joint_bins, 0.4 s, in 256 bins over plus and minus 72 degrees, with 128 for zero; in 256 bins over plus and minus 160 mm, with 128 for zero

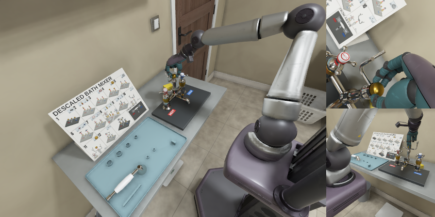R joints 69 38 70 94 -24 36 -31, 585 -109 1027, 10 -10 -99, 88 48 4, 18, tips 15 30 124, 25 62 126, 6 63 125, -10 40 60, -21 40 54. Torso joints 632. Base. Camera 121 470 1504, 50 -50 -71, -76 -65 -9

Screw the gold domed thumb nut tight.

77 105 74 133 100 126 217 8 129 129 128 128 128 128 128 128 128 128 129 127 128 129 126 127 128 128 128
